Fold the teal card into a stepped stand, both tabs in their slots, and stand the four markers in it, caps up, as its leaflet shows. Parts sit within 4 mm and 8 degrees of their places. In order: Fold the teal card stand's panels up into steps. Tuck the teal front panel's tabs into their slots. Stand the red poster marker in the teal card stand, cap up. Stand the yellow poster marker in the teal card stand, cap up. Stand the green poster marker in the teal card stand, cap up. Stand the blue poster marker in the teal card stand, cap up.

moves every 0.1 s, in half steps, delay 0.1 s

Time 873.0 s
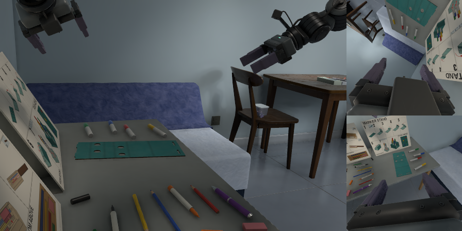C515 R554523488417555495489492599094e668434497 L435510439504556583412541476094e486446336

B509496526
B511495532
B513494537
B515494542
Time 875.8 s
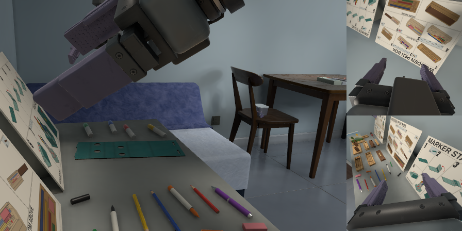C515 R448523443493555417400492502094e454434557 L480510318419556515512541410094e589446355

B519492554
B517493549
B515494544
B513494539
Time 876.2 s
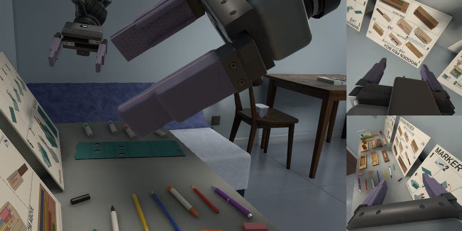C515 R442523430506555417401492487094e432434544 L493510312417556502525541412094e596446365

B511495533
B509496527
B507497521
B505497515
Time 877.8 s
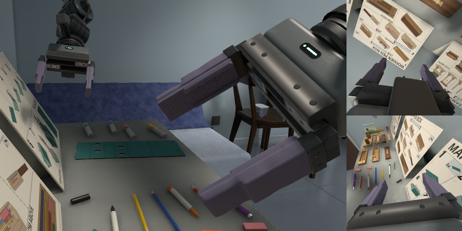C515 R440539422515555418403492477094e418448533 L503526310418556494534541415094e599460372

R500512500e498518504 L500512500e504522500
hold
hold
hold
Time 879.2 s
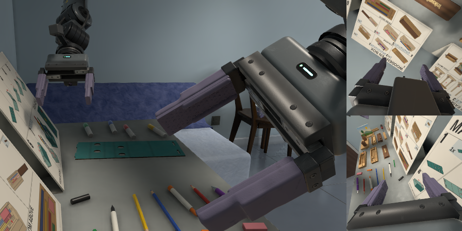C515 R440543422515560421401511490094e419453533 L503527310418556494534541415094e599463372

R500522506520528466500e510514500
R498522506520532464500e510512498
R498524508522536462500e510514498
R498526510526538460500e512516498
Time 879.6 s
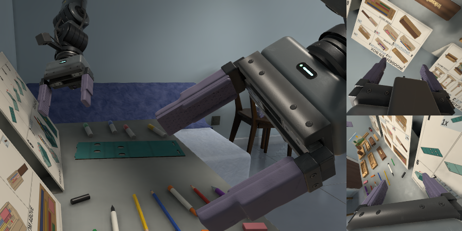C515 R440548423514567427408536515094e421456533 L503527310418556494534541415094e599463372

R496526514526542458500
R496526516528546458500
R498526520530550458500e514516498
R498524522530552460500e518518500
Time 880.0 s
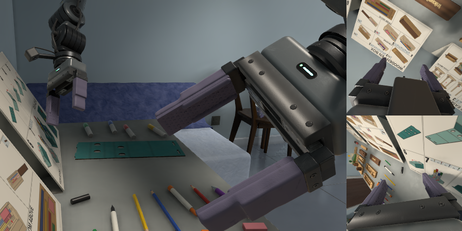C515 R439554426515577437435555552094e424459533 L503527310418556494534541415094e599463372

R498524526530554460500e516518500
R496524528532558462500e516518500
R496522530532558462500e516518500
R498520534530558464500e516516500
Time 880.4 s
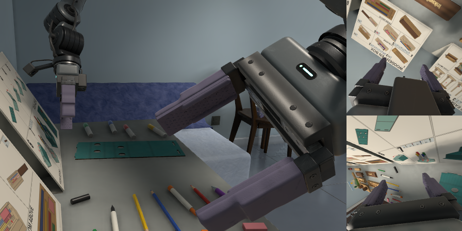C515 R439559432515585450482552583094e428463533 L503527310418556494534541415094e600463372

R498518536532560468500e518514500
R498516538532560470500e518514500
R500516538530558472500e516514500
R500514540530556474500e516514500
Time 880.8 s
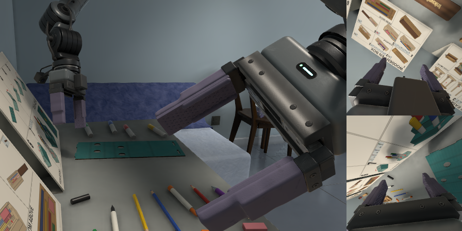C515 R438563440518591463533530590094e432466533 L503527310418556494534541415094e599463372

R500512540530554478500e516514500
R502510540528552480500e516512502
R502508538526550484500e516510502
R502506538526544486500e514510502
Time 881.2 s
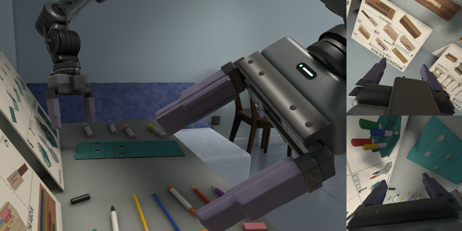C515 R439566449521595475570504572094e436469534 L503527310418556494534541415094e600463372

R502506534524540488500e512510500
R502504530520536490500e512508502
R504502528518532492500e510506502
R504502524516528492500e508506500
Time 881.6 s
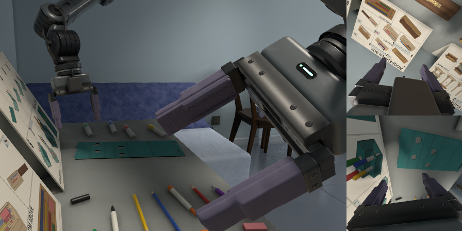C515 R439567456523596485587487547094e438471534 L503527310418556494534541415094e600463372

R502502520512522494500e508504500
R500502516510516496500e506504502
R500502512506510498500
R500500504504506500500
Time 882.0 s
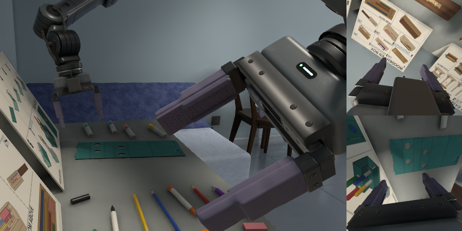C515 R440567460525596489593480531094e439472534 L503527310418556494534541415094e600463372

R500500502502502500500
hold
hold
hold
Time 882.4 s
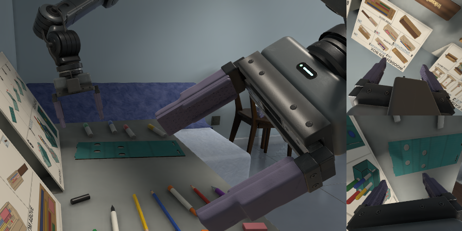C515 R440567461525596490593479530094e440472534 L503527310418556494534541415094e600463372

L498502502
L494508510506498500500
L486520524514496500500
L476532542522496498500e488510500
L465542560532494496500e484512498
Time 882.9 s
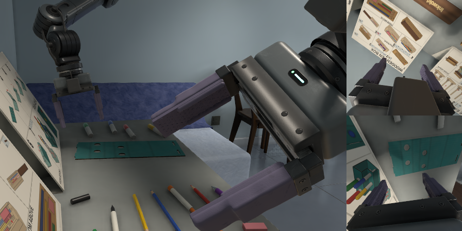C515 R440567461525596490593479530094e440472534 L501530313418557497536547419094e598465373

L457550578540492496500e480518502
L447556596546490494500e474524506
L443560616552490490500e470526506
L439562631558490487500e466526504
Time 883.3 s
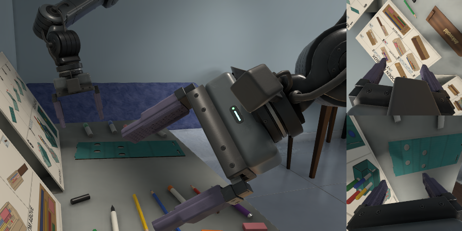C515 R440567461525596490593479530094e440472534 L490542332420559510543568440094e592470374

L439560645560490483500e462528506
L441554659560490479500e458530508
L444546672560492473500e456528506
L452540680560494469500e452528506
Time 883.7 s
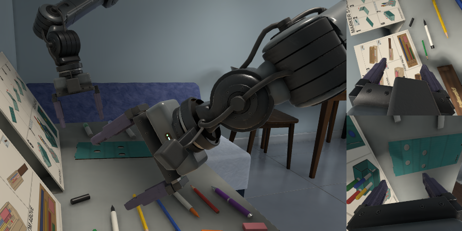C515 R440567461525596490593479530094e440472534 L477554366428561532557579479094e583476375

L462532680556494464500e450526506
L474524680552496462500e450524506
L486518674546498460500e450522504
L499512664538500458500e452520504
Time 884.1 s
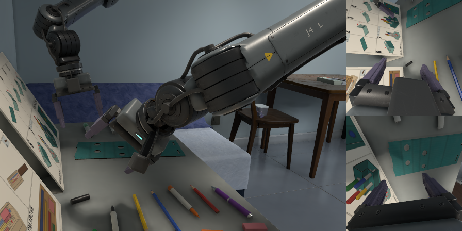C515 R440567461525596490593479530094e440472534 L471561406443561555578562512094e572482377

L509508652532500456500e452516504
L519506636526502458500e454514504
L525504620520502460500e458512504
L529502604514502464500e462510502
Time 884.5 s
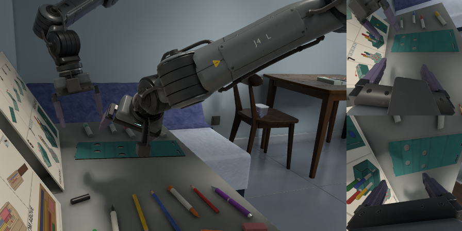C515 R440567461525596490593479530094e440472534 L473563438463562570593530522094e563485379

L531502586510502468500e466508502
L529502568508502474500e472506502
L526504550504502478500e478504500
L522502536502502484500e482502500
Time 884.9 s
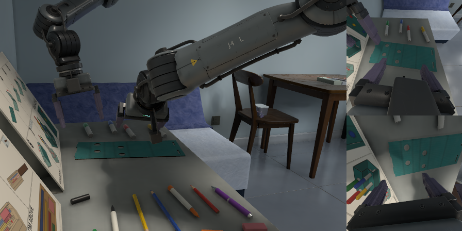C515 R440567461525596490593479530094e440472534 L480564456478563574597507523094e556486379

L514500522502502490500e490502500
L506500510e494500500
L502500502500500498500
L500500500
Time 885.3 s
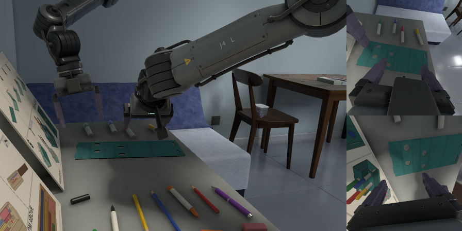C515 R440567461525596490593479530094e440471534 L483564460483564575598500522094e555486379

hold
hold
R502528500508498510466 L498530508500500502488
R502560500516496520500 L496560516
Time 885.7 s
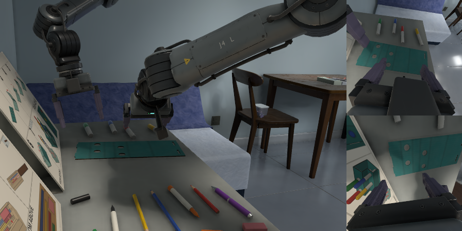C515 R439569461522597492594481530094e440472533 L482567461483564575598500522094e554487380

R506580498522496526500 L498580520500498500500
R504584498522496530500 L496586518
R502566498516496522500 L498570512
R500544502 L498544506
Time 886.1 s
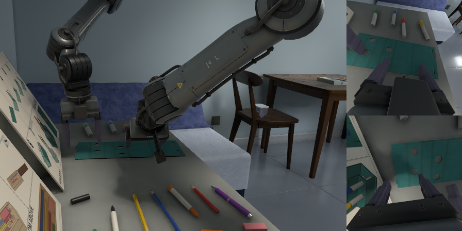C515 R441586460504600507595494531061e444478522 L482583465482564575597500523082e544489388

R498526500 L498524500498500500500
R500516500500500502500 L500516500
L502512500
R502506500 L502514498
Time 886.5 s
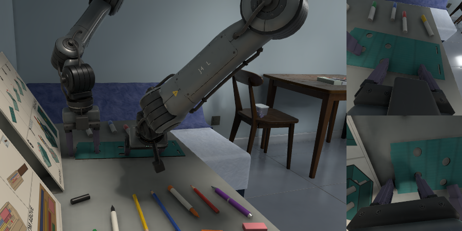C515 R440589461502600508595495531060e445478520 L481587466482563575597500523082e541489390

L502518494
L506522494
hold
hold
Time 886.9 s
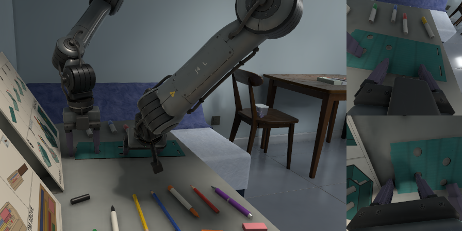C515 R440590461502600508595496531060e445478521 L481587466482562576597500523082e539489391

L510524490
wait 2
R506504504
R510502506502502498500
R514502508
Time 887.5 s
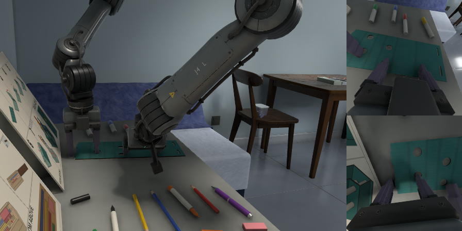C515 R440589461502600508595496531060e445478521 L480587466482562577597500523082e539489391

R518500508500502498500
hold
hold
R510500504
